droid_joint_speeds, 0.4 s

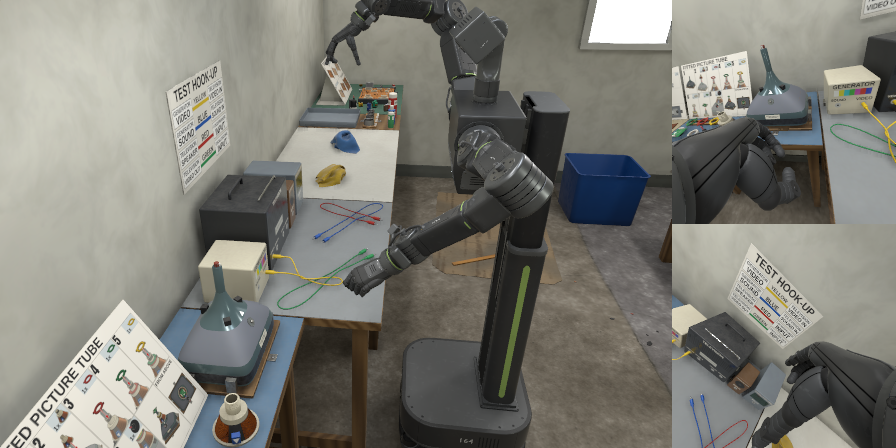R joints -11 141 44 100 120 -71 43, 466 -205 594, 0 0 -100, 100 0 0, 73, tips 13 -10 103, 15 89 104, 3 62 100, -10 71 103, -23 78 90. L joints 29 107 -77 134 -7 -27 140, 353 371 163, 23 -40 -88, -87 -50 0, 8, tips 15 -25 91, 15 -54 92, 5 -36 62, -9 -34 55, -18 -32 50. Torso joints 741. Base. Camera 255 1407 911, 13 -87 -48, -99 -14 -1

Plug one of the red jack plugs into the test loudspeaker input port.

[0.00, 0.00, 0.00, 0.00, 0.00, 0.00, 0.00, 0.25, 0.000, 0.000, 0.000, 0.000, 0.000, 0.000, 0.002, -0.011, -0.041, 0.003, -0.029, -0.084, 0.006, -0.061, -0.101, 0.00, 0.00, 0.00, 0.00, 0.00, 0.00, 0.00, 0.90, 0.000, 0.000, 0.000, 0.000, 0.000, 0.000, 0.000, 0.000, 0.000, 0.000, 0.000, 0.000, 0.000, 0.000, 0.000, 0.000, 0.000, 0.000, 0.000]
